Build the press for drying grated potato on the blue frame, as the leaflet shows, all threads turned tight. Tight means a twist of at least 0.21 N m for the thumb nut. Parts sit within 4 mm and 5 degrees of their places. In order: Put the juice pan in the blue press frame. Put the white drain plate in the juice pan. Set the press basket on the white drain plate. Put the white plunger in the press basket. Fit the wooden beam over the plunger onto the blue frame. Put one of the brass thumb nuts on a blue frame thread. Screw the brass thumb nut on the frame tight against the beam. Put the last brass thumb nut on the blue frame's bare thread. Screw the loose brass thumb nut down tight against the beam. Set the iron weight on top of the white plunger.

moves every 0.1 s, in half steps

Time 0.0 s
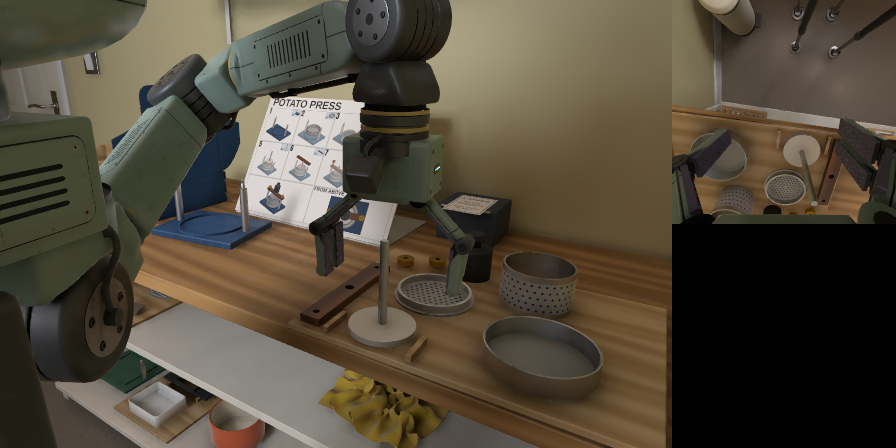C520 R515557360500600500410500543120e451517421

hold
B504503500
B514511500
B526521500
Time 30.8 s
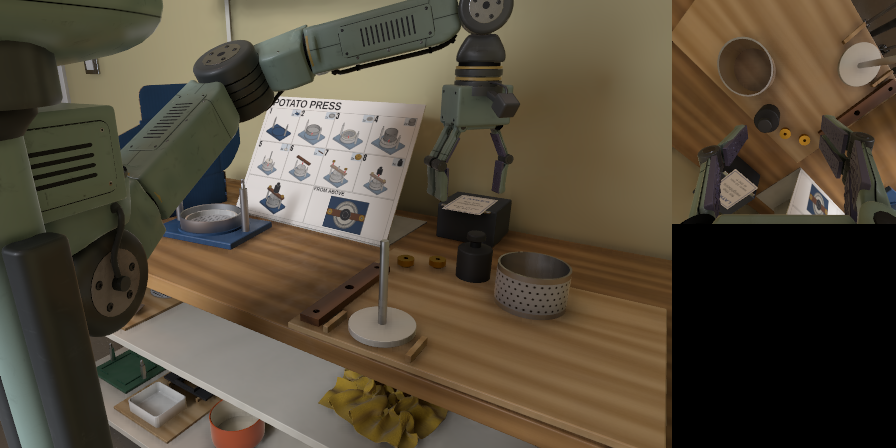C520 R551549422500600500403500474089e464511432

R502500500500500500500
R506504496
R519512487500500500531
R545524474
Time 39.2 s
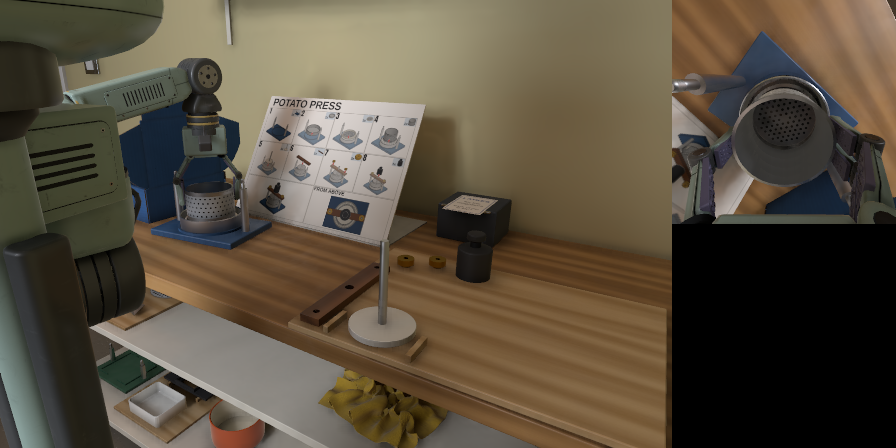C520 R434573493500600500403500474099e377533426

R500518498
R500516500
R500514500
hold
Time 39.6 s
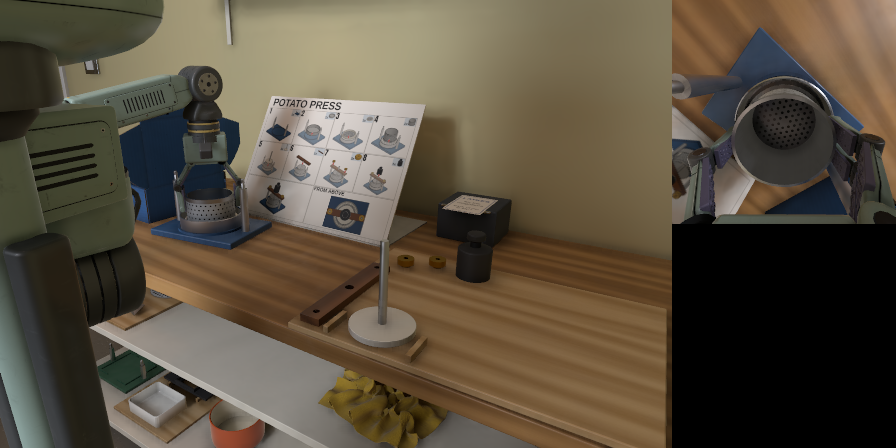C520 R434576493500600500403500474099e376534426

R500502500
hold
hold
R500502500500500500514
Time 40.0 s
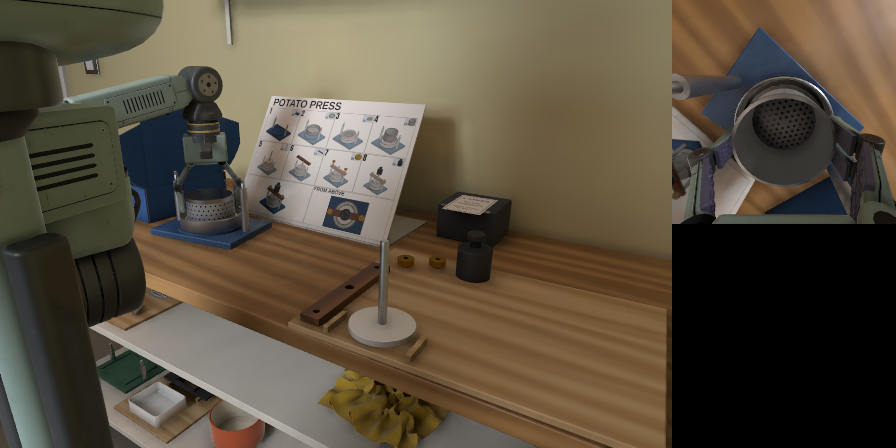C520 R434576493500600500403500474099e376535426

hold
hold
hold
hold
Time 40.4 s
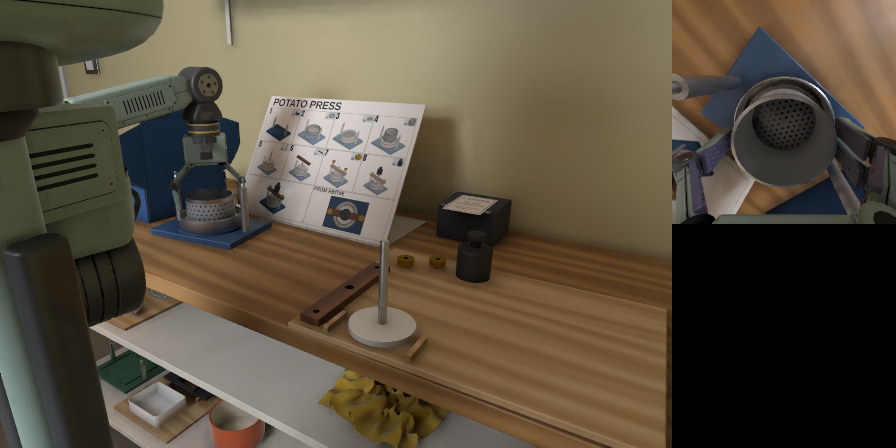C520 R434577493500600500403500474113e376535426

hold
R500490500
R500474500
R502448500
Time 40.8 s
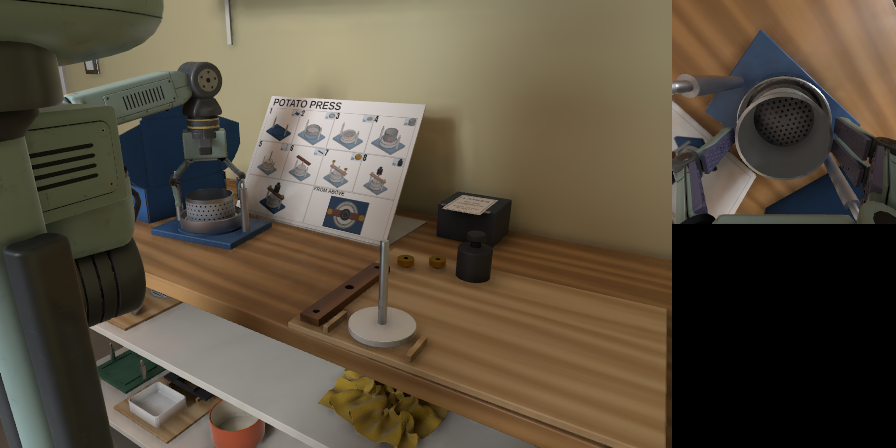C520 R434573493500600500403500474113e376534426

R502420498
R511406485
R528408465
R545420446500498500460
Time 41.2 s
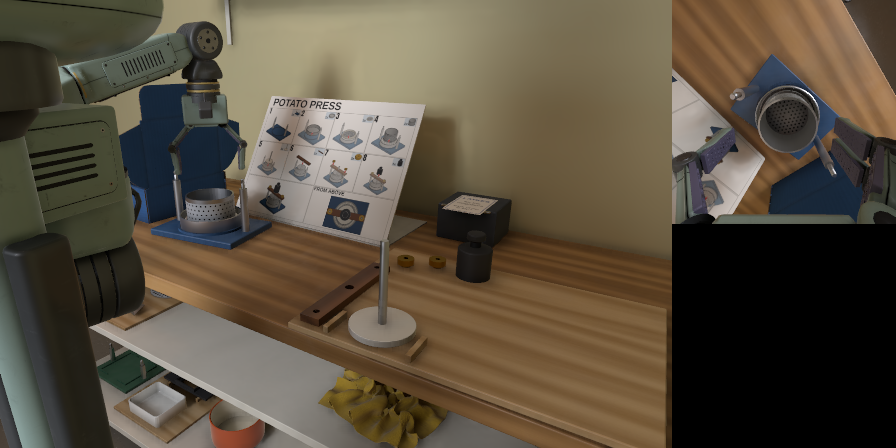C520 R438555488500600500404500474113e380525425

R557436431500498500460
R562454421498496500460
R568466416498496500460
R570476414498496500460
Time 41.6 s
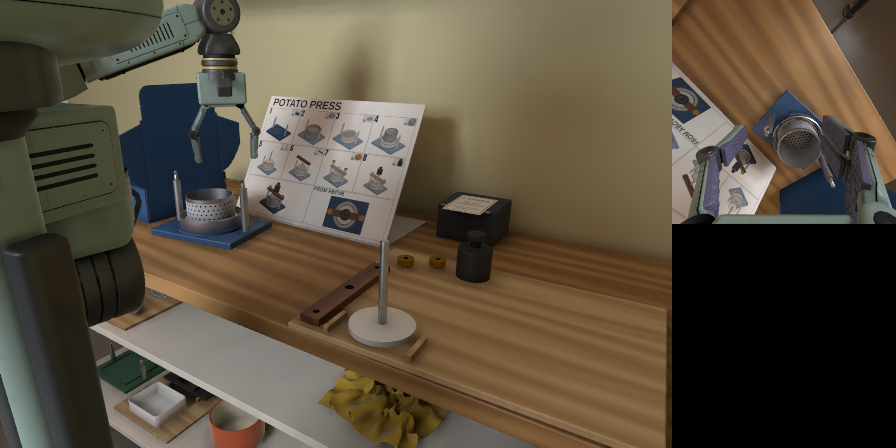C520 R450545472500600500404500471086e382518423

R572480412500498500460e514468491
R571486410500498500460e518468493
R571490410498496500463e520470495
R572492412498496498500e526472499
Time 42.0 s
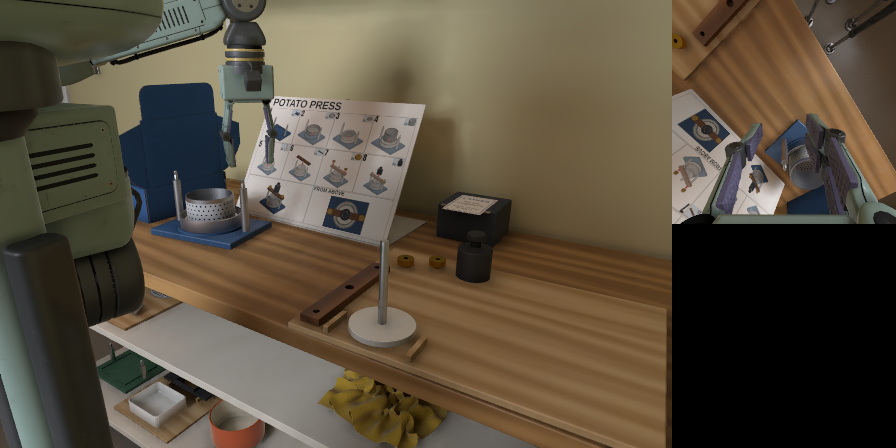C520 R465542453499600501405499469050e385511421

R572494414498496498500e531488514
R572496412e539498526
R573500410498498498500e548506536
R572500412498496498500e554502533
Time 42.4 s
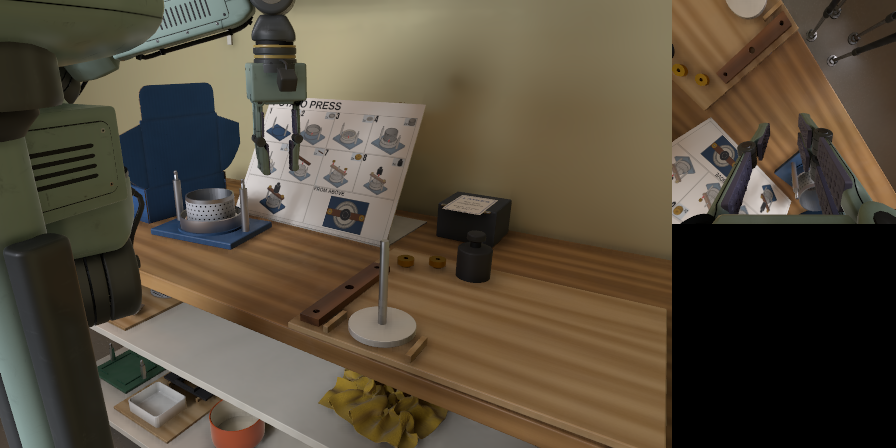C520 R480542435500600501406500467036e393509425

R571500410e564502537
R572500412498496500500e572496532
R572502412e580496530
R572504412500496498500e588500530
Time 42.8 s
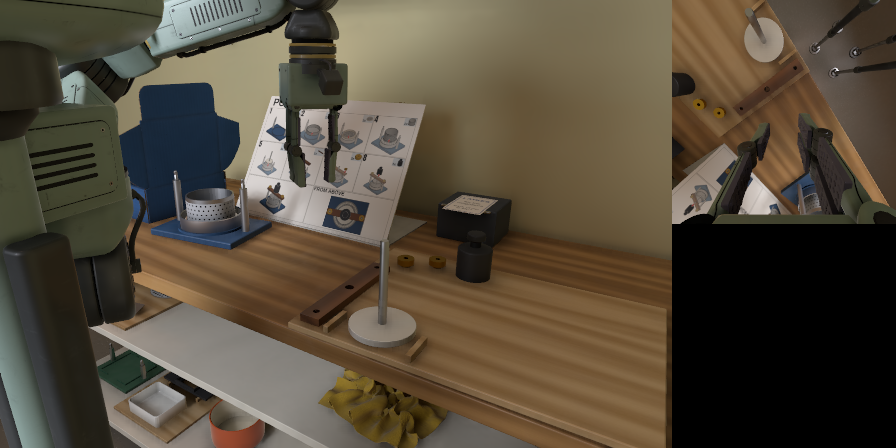C520 R495542416499600500406499465036e408508432

R570504412500496498500e596508529
R572506412e606510527
R570508414498498500500e609510518
R564512421498496500500e607516515
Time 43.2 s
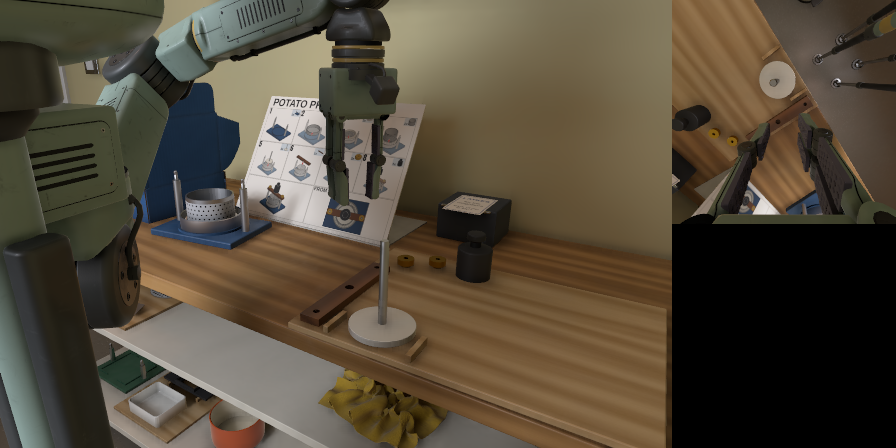C520 R509543398499600500407499462036e430509437

R556518429e590512505
R541522450
R521522475
R508518492
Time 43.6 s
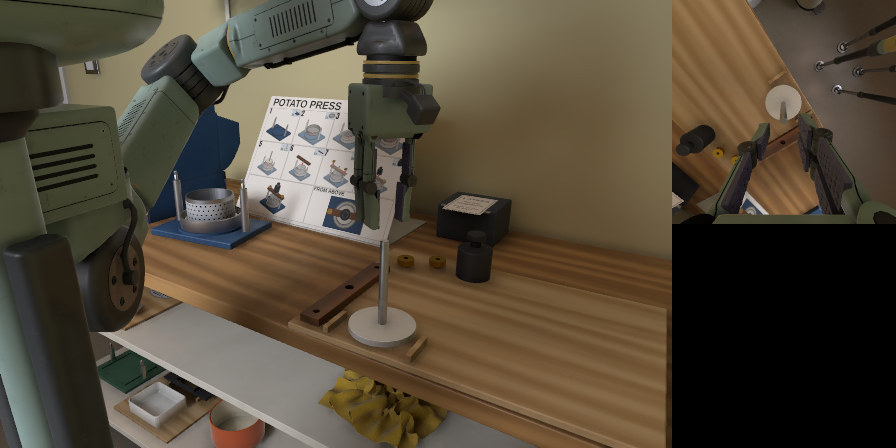C520 R516547389499600500408499461036e444510437

R502510498
hold
hold
hold
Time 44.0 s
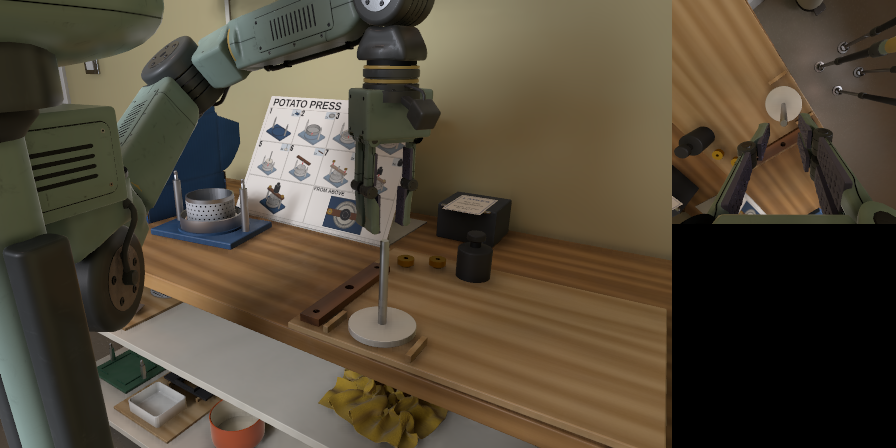C520 R516548389499600500408499461036e444510437

R500512500
R500524500
R502542500
R502552500
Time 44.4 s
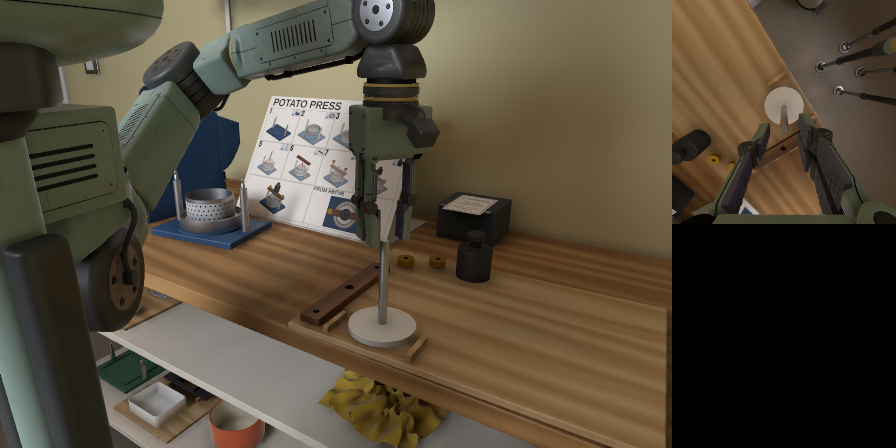C520 R517554389499600500408499461036e444512438

R500560500
R500558500
R498550500
R498540500
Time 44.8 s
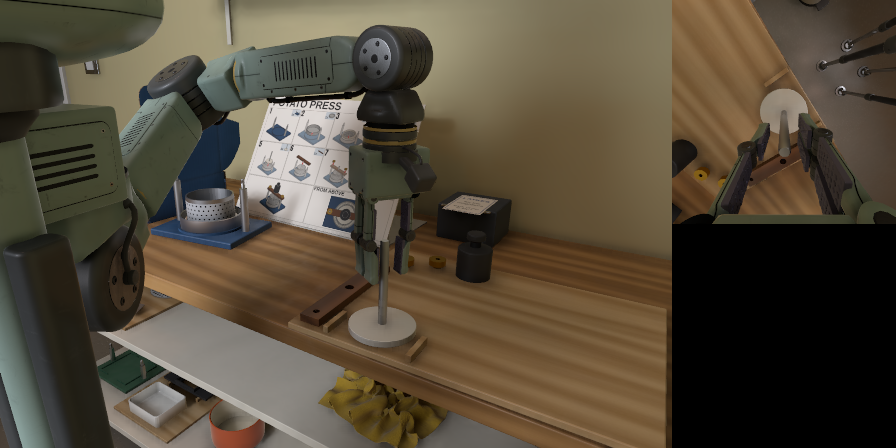C520 R516566389499600500408499461036e444517440

R500526500
R500516500
hold
hold
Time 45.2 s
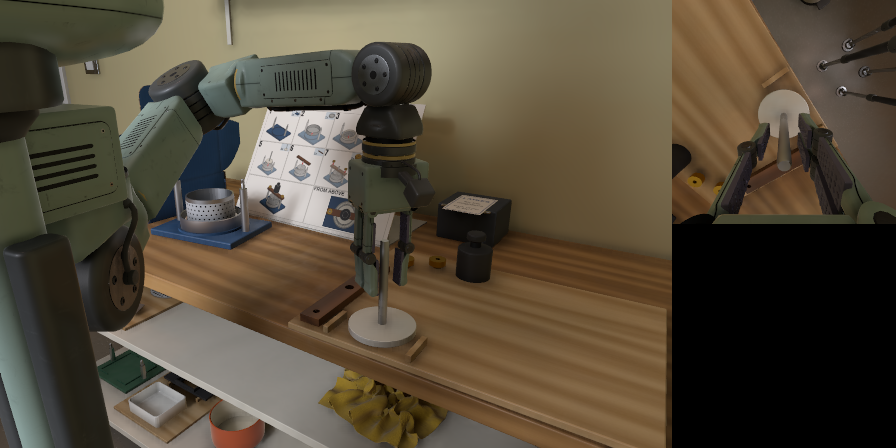C520 R516569389499600500408499461036e444518441

hold
R500500500500498498464
hold
R500500500500500500500
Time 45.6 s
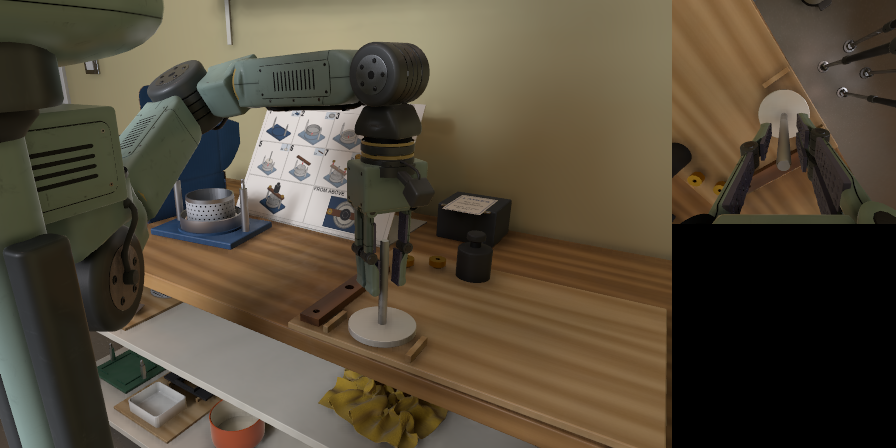C520 R516569389500600500408500461028e443518441

hold
hold
hold
hold
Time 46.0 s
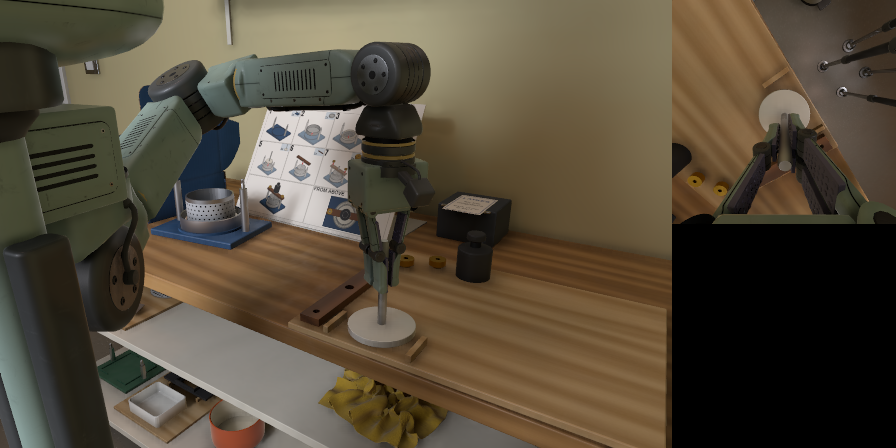C520 R516569389500600500408500461010e443518441

hold
hold
hold
hold
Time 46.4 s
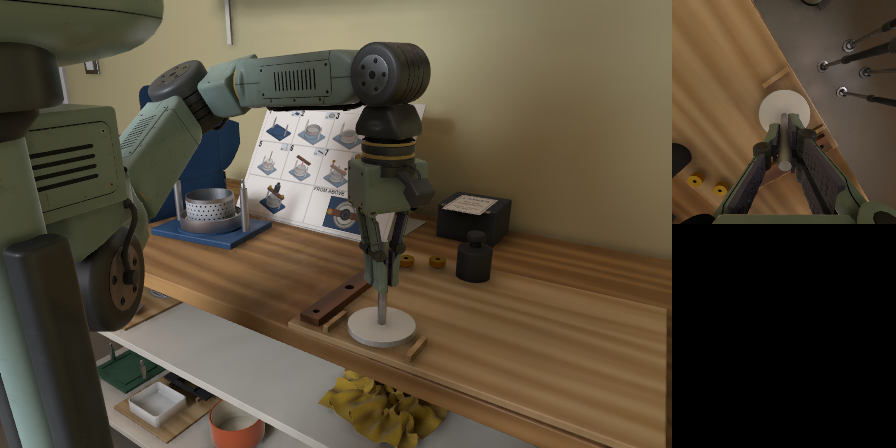C520 R516569389500600500408500461010e443518441

hold
R500484500
R498466504
R483452521
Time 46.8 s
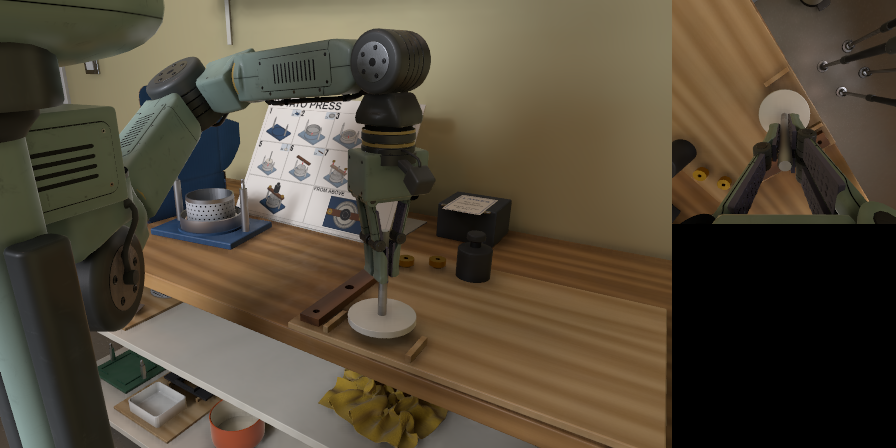C520 R516564389500600500408500461010e443517441

R466450542500498500500
R449452563
R440458575500496500500
R436464579
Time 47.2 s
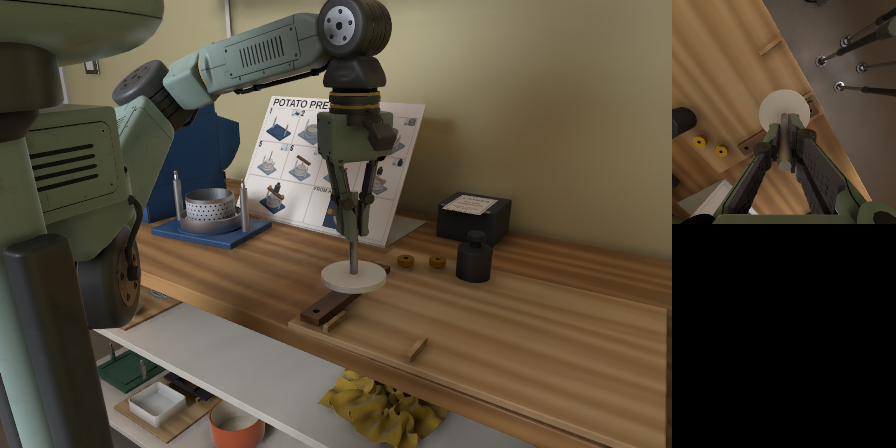C520 R505555403501600500409501459010e430519442

R434466583500496502500
R434470583e415502486
R434472583502496502500e411490477
R432472584e417494474
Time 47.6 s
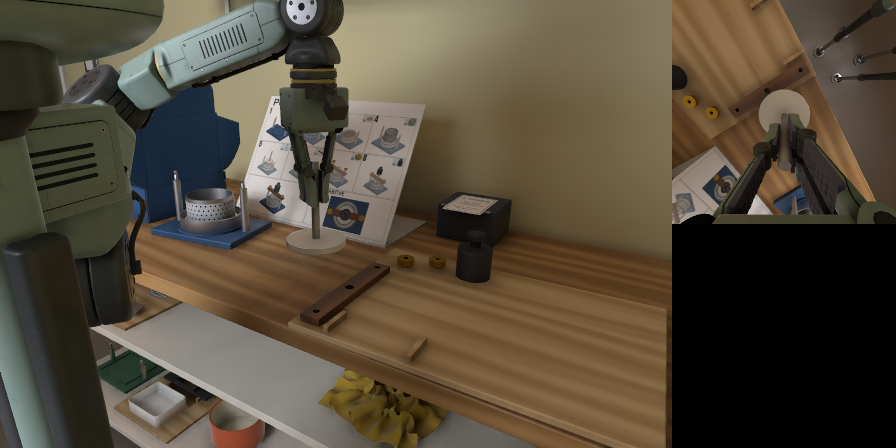C520 R492549420500600500410500457010e411520440

R432472584500496500500e422490468
R432474584e428490466
R432474584500496502500e434478459
R434476583502496502500e446486465
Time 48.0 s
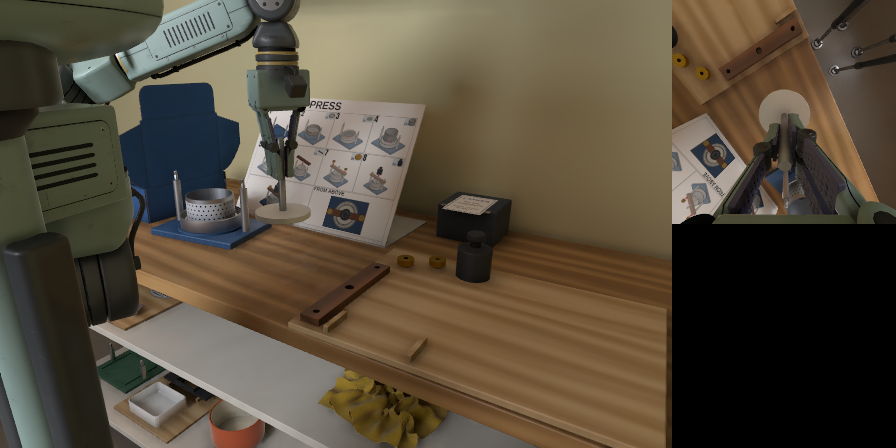C520 R478543438500600499411500455010e396518433

R434476583e459496474
R432478586502498500500e460488468
R432478586502496500500e469484472
R432476586e477494481
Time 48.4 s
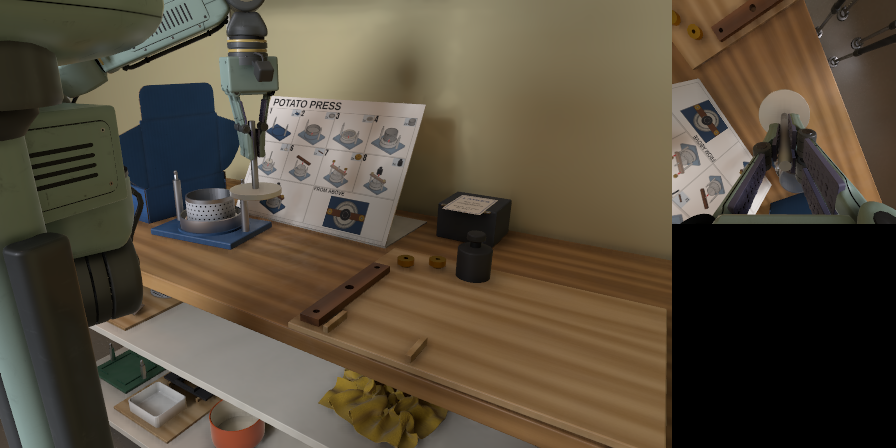C520 R464539455500600500412500453010e388516427

R432478586502496502500e488504493
R432480586500496502500e494496492
R434480583e497486490
R434484583502496500500e499484490
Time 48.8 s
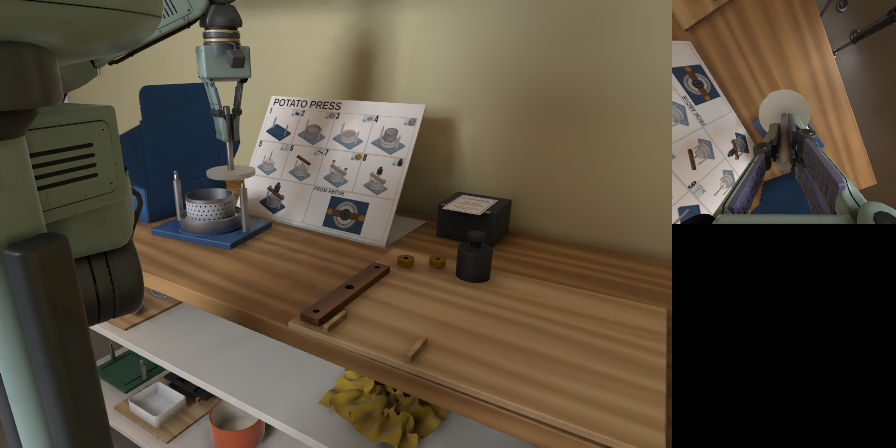C520 R450535473500600499413500451010e386516425

R434492585e504490496
R434508585502496500500e504502504
R440526577
R457544558502498502500
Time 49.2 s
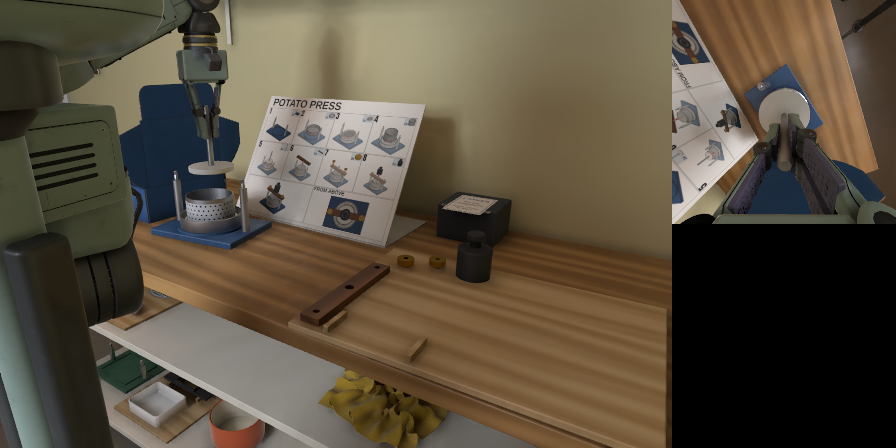C520 R436537490501600499414500449010e386516426

R474554537
R489548519
R498532504
R502516500
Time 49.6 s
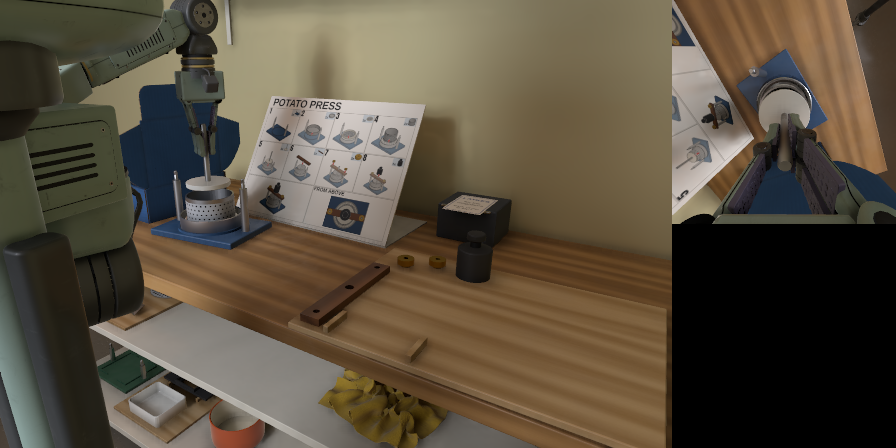C520 R434546493500600500414500449010e384521427

hold
hold
hold
R500508500
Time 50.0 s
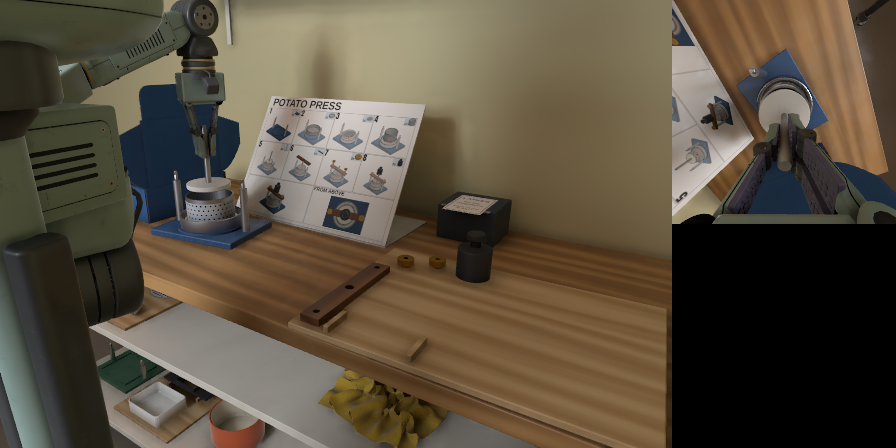C520 R434547493500600500414500449010e384521427

R500516500
R498520500
R498518498
R500522498
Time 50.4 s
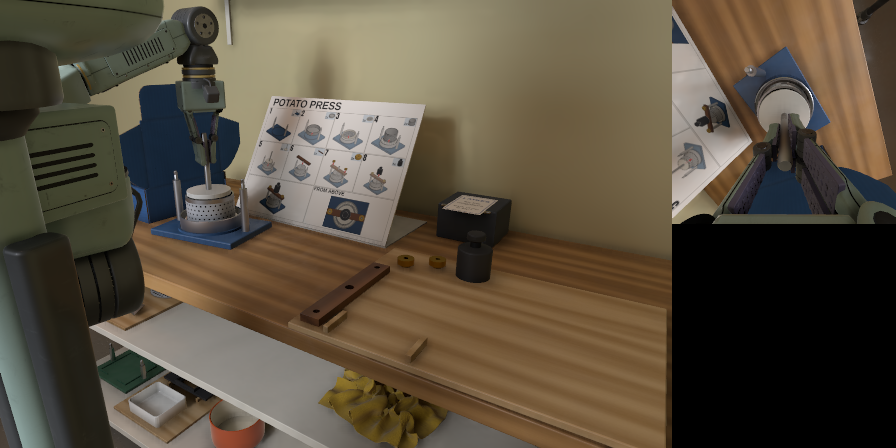C520 R434551493500600500414500449010e383523427

R500530500
R500542500e488500491
R500552500e485498487
R500550500e488508493
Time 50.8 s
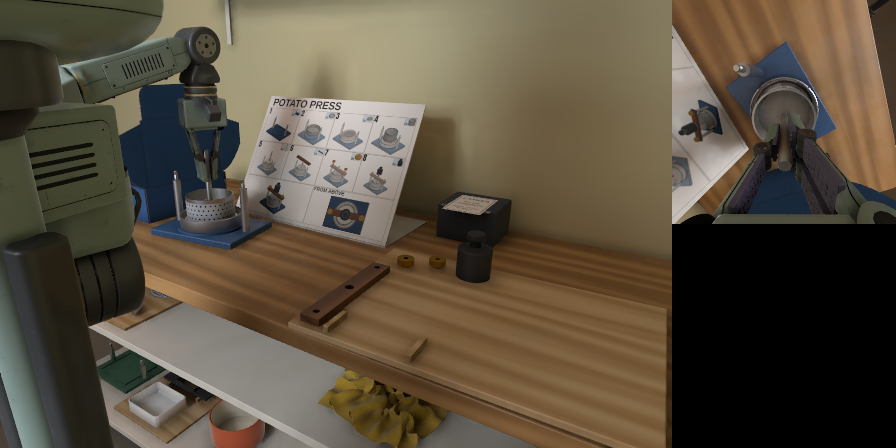C520 R434560493500600500414500449010e380524425

R500544500e490518501
R500530500e492514500
R500516500
hold
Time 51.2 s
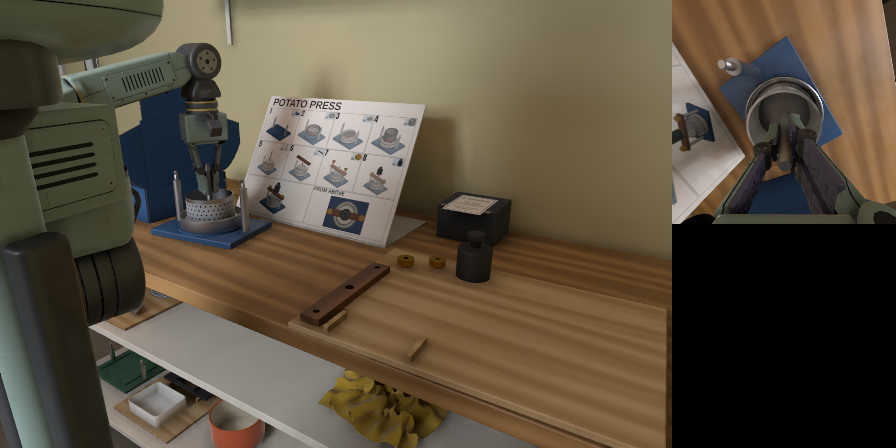C520 R434566493500600500414500449010e378527425

hold
R500502500500500500522
hold
hold
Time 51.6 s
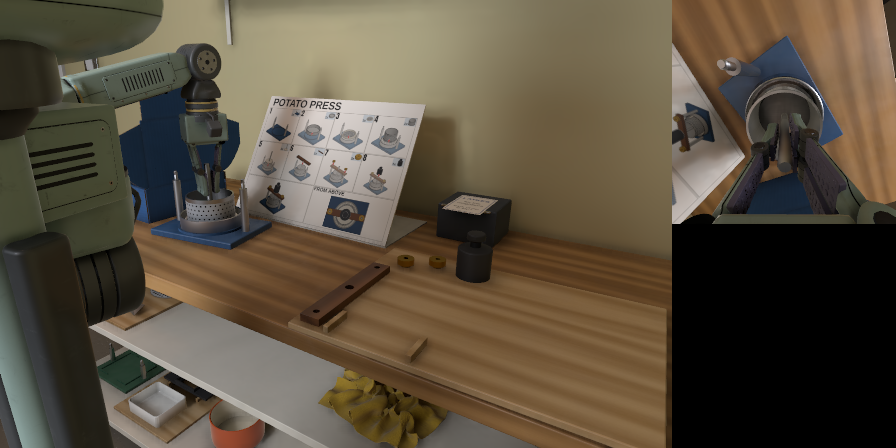C520 R434566493500600500414500449017e378527425

hold
hold
hold
R500496500
